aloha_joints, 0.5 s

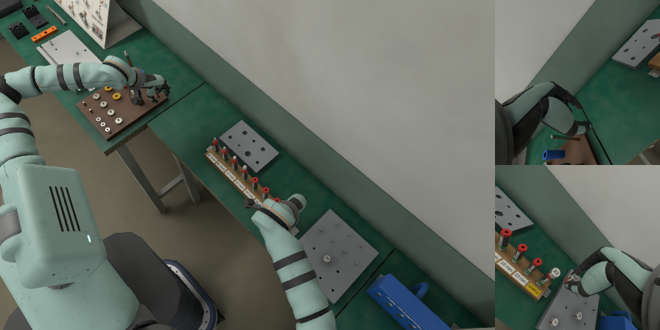R joints 83 71 -58 120 91 -97 99, 531 -189 979, 0 1 -100, 100 0 0, 3, tips 13 28 104, 14 50 105, 6 38 52. L joints 51 96 -38 114 92 -67 59, 520 377 952, 0 0 -100, -100 1 0, 17, tips 13 -19 104, 13 -60 106, 5 -37 62. Torso joints 188. Base. Camera 245 -326 1836, 31 33 -89, 72 -69 0
[0.887, 1.673, -0.656, 1.982, 1.607, -1.167, 1.037, 0.21, 0.013, -0.019, 0.104, 0.013, -0.060, 0.106, 0.005, -0.037, 0.062, 1.443, 1.237, -1.005, 2.095, 1.585, -1.691, 1.730, 0.04, 0.013, 0.028, 0.104, 0.014, 0.050, 0.105, 0.006, 0.038, 0.052, 0.188, 0.000, 0.000, 0.000]

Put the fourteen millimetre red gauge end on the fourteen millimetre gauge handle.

[0.885, 1.675, -0.656, 1.984, 1.608, -1.163, 1.036, 0.21, 0.013, -0.019, 0.104, 0.013, -0.060, 0.106, 0.005, -0.037, 0.062, 1.631, 0.868, -1.133, 1.909, 1.594, -1.857, 1.968, 0.00, 0.014, 0.039, 0.101, 0.014, 0.040, 0.102, 0.006, 0.038, 0.052, 0.188, 0.000, 0.000, 0.000]
